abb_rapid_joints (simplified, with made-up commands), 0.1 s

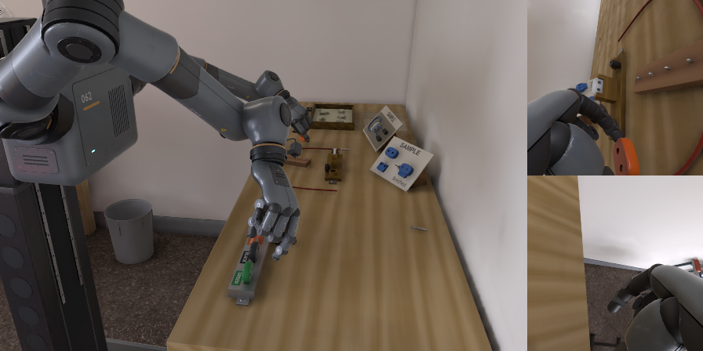R joints 120 52 -123 115 93 -85 112, 520 -198 153, -36 -23 -90, 68 -72 -9, 35, tips 17 11 124, 27 81 125, 6 44 75, -13 40 67. L joints -16 87 -14 64 -18 48 47, 474 648 61, 45 23 -86, -59 80 -9, 26, tips 16 -17 123, 26 -73 125, 6 -45 63, -14 -42 56. Torso joints 612. Base. Camera 682 -889 592, -21 89 -40, 98 22 -2
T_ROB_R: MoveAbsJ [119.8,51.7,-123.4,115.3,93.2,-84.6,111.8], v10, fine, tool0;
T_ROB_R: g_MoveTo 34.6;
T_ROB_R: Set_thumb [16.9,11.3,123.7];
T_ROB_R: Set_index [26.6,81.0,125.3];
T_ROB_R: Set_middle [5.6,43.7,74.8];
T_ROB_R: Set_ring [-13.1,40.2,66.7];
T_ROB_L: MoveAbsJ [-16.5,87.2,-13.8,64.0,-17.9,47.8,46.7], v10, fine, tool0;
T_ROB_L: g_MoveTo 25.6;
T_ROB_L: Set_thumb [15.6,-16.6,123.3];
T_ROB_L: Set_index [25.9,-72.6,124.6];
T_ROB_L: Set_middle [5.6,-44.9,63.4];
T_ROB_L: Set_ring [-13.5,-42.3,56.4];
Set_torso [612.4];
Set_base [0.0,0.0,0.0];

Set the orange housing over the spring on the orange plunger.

T_ROB_R: g_MoveTo 34.8;
T_ROB_R: Set_thumb [17.0,11.1,123.7];
T_ROB_R: Set_index [26.4,81.2,125.3];
T_ROB_R: Set_middle [5.6,43.7,74.1];
T_ROB_R: Set_ring [-13.3,40.1,66.3];
T_ROB_L: MoveAbsJ [-22.8,94.6,-10.7,72.3,-17.2,46.2,54.3], v400, fine, tool0;
T_ROB_L: g_MoveTo 10.4;
T_ROB_L: Set_thumb [17.5,-31.2,121.3];
T_ROB_L: Set_index [24.9,-60.0,121.9];
T_ROB_L: Set_ring [-13.4,-42.4,56.4];
